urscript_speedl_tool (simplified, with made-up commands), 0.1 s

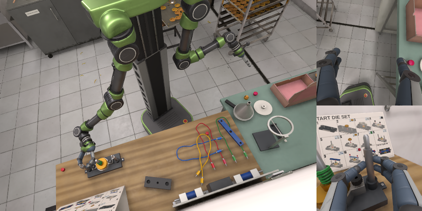R -562 1104 230, 1 1 -100, -100 4 -1, 13, tips 0 -14 145, 12 15 146, -12 16 146. L 526 1072 976, 54 82 19, 32 0 -95, 126, tips 0 75 145, 12 -74 147, -12 -74 147. Base. Camera 2047, -9 87 49, 99 10 0

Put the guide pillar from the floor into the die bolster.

right: speedl(in_tool([-0.009, 0.000, 0.000, 0.00, 0.00, 0.00]), a=5)
right: rq_move(255)
right: set_thumb([0.000, 0.066, -0.054])
right: set_index([0.000, -0.060, -0.038])
right: set_middle([0.000, -0.062, -0.031])
left: speedl(in_tool([0.000, 0.000, 0.000, 0.00, 0.00, 0.00]), a=5)
left: rq_move(0)
left: set_thumb([0.000, 0.000, 0.000])
left: set_index([0.000, 0.000, 0.000])
left: set_middle([0.000, 0.000, 0.000])
set_base([0.000, 0.000, 0.00])
